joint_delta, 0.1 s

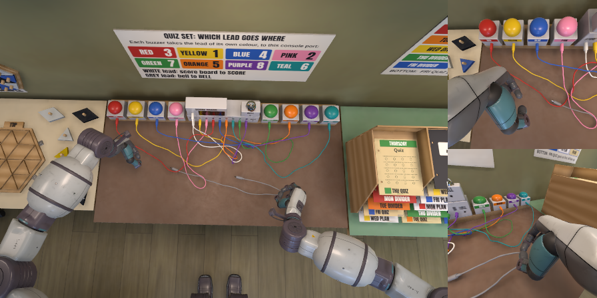R joints 94 63 -103 127 20 -75 138, 636 -256 77, 32 28 -91, 68 -74 1, 0, tips 25 46 134, 28 63 136, 9 56 79. L joints 100 55 -90 80 93 -76 59, 743 346 119, -49 -45 -75, -66 -36 65, 10, tips 24 -36 133, 26 -80 135, 9 -55 93. Torso joints 492. Base. Camera 558 -4 1236, 22 0 -98, 2 -100 1

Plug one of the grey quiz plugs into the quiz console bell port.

R506534513513517493495500t500505497i501495497m500500500 L501501500501499499501501t500501500i499500501m500500500 B500500500
